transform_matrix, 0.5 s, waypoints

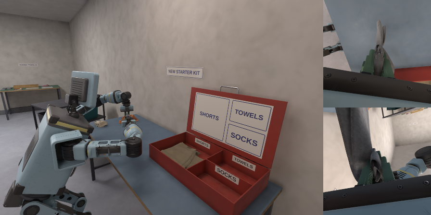R 541 71 1089, 28 96 -1, -96 28 0, 20. L 556 99 1085, 1 0 -100, 95 -31 1, 13. Base. Camera -8 -1190 1561, 57 78 -26, 81 -59 1
right matrix: -0.003 -0.959 0.285 0.541 -0.006 0.285 0.959 0.071 -1.000 0.001 -0.007 1.089; gripper: 0.020
left matrix: 0.307 0.952 0.007 0.556 0.952 -0.307 -0.003 0.099 -0.001 0.007 -1.000 1.085; gripper: 0.013
base: 0.000 0.000 0.000

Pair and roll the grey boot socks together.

right matrix: -0.002 -0.958 0.285 0.541 -0.006 0.285 0.958 0.072 -1.000 0.000 -0.007 1.089
left matrix: 0.307 0.952 0.006 0.567 0.952 -0.307 -0.003 0.134 -0.001 0.006 -1.000 1.085; gripper: 0.007
